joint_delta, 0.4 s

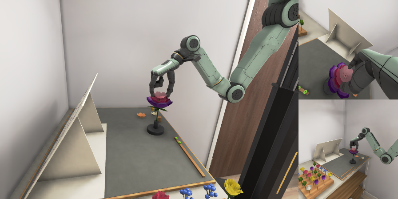R joints -15 16 118 4 -98 -5, 592 174 213, 0 0 -100, 93 38 0, 34, tips 19 19 149, 19 92 150, 8 53 83, -13 49 74. Torso joints 745. Base. Camera 577 836 391, 9 -95 -31, -99 -13 9

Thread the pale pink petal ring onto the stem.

R502498497501504499501t500499500i500501500m500500500r500500500 B500500500
